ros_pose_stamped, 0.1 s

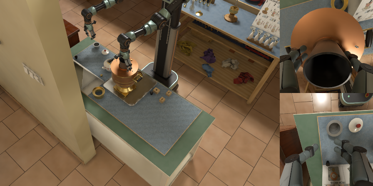R 498 -431 146, 0 0 -100, 0 100 0, 40, tips 0 -29 145, 12 28 146, -12 27 146. L 662 132 301, 1 1 -100, -27 -96 -1, 96, tips 0 55 145, 12 -58 146, -12 -58 147. Base. Camera 1617 1010 1664, -48 -37 -80, -64 77 4
right_pose: {position: {x: 0.4982, y: -0.4308, z: 0.1465}, orientation: {x: -0.002, y: -1.000, z: 0.000, w: 0.001}}
right_gripper: {position: 0.0399}
right_thumb: {thumb_x: 0.0000, thumb_y: -0.0294, thumb_z: 0.1449}
right_index: {index_x: 0.0115, index_y: 0.0276, index_z: 0.1465}
right_middle: {middle_x: -0.0115, middle_y: 0.0275, middle_z: 0.1464}
left_pose: {position: {x: 0.6620, y: 0.1318, z: 0.3006}, orientation: {x: -0.991, y: 0.136, z: -0.003, w: 0.004}}
left_gripper: {position: 0.0962}
left_thumb: {thumb_x: 0.0000, thumb_y: 0.0552, thumb_z: 0.1453}
left_index: {index_x: 0.0115, index_y: -0.0584, index_z: 0.1460}
left_middle: {middle_x: -0.0115, middle_y: -0.0578, middle_z: 0.1466}
base: {forward: 0.0000, left: 0.0000, turn_left: 0.000}

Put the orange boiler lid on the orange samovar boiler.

right_pose: {position: {x: 0.4997, y: -0.3994, z: 0.1276}, orientation: {x: -0.002, y: -1.000, z: 0.000, w: 0.001}}
right_gripper: {position: 0.0398}
right_thumb: {thumb_x: 0.0000, thumb_y: -0.0295, thumb_z: 0.1449}
right_index: {index_x: 0.0115, index_y: 0.0279, index_z: 0.1465}
right_middle: {middle_x: -0.0115, middle_y: 0.0277, middle_z: 0.1464}
left_pose: {position: {x: 0.6617, y: 0.1313, z: 0.3285}, orientation: {x: -0.991, y: 0.136, z: -0.003, w: 0.004}}
left_gripper: {position: 0.0928}
left_thumb: {thumb_x: 0.0000, thumb_y: 0.0556, thumb_z: 0.1453}
left_index: {index_x: 0.0115, index_y: -0.0549, index_z: 0.1463}
left_middle: {middle_x: -0.0115, middle_y: -0.0547, middle_z: 0.1466}
